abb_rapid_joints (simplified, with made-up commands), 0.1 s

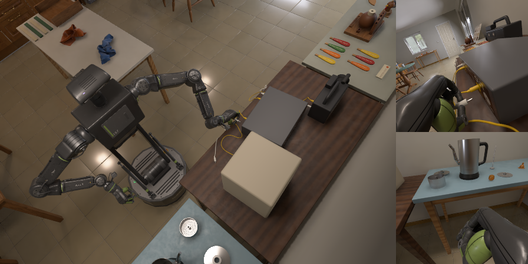R joints -24 68 -35 135 -25 -44 133, 308 -212 64, 30 57 -77, 89 -46 0, 0, tips 21 44 80, 17 48 124, 6 44 75, -10 41 66, -22 39 60. L joints 40 64 -74 89 12 -89 145, 435 560 46, 29 36 -88, 12 -93 -34, 0, tips 16 -37 105, 19 -57 108, 7 -45 62, -10 -43 56, -22 -42 51. Torso joints 467. Base. Camera 989 -111 1501, -42 27 -87, 72 68 -14
T_ROB_R: MoveAbsJ [-23.7,68.2,-34.6,134.7,-25.3,-43.5,132.8], v10, fine, tool0;
T_ROB_R: g_MoveTo 0.0;
T_ROB_R: Set_thumb [21.1,44.0,80.2];
T_ROB_R: Set_index [17.2,47.7,124.5];
T_ROB_R: Set_middle [6.0,43.5,74.7];
T_ROB_R: Set_ring [-9.7,40.5,65.9];
T_ROB_R: Set_little [-21.9,38.8,60.1];
T_ROB_L: MoveAbsJ [39.8,63.7,-73.7,89.3,11.9,-89.1,145.1], v10, fine, tool0;
T_ROB_L: g_MoveTo 0.0;
T_ROB_L: Set_thumb [16.0,-37.2,105.3];
T_ROB_L: Set_index [18.8,-56.8,108.1];
T_ROB_L: Set_middle [6.7,-44.9,62.5];
T_ROB_L: Set_ring [-10.4,-43.4,55.6];
T_ROB_L: Set_little [-22.5,-41.7,50.6];
Set_torso [466.7];
Set_base [0.0,0.0,0.0];

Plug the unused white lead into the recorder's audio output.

T_ROB_R: MoveAbsJ [-8.7,70.4,-37.6,134.8,-6.2,-43.0,119.8], v600, fine, tool0;
T_ROB_R: Set_thumb [21.4,44.5,80.2];
T_ROB_R: Set_index [16.7,47.8,124.5];
T_ROB_R: Set_middle [6.0,43.9,74.8];
T_ROB_R: Set_ring [-9.7,40.6,65.8];
T_ROB_R: Set_little [-22.1,38.4,60.8];
T_ROB_L: MoveAbsJ [39.5,64.0,-73.6,90.0,11.6,-89.5,145.7], v40, fine, tool0;
T_ROB_L: Set_thumb [21.0,-61.9,86.1];
T_ROB_L: Set_index [24.6,-30.6,86.7];
T_ROB_L: Set_middle [6.7,-44.9,62.6];
T_ROB_L: Set_ring [-10.4,-43.6,55.5];
T_ROB_L: Set_little [-22.1,-41.6,50.7];
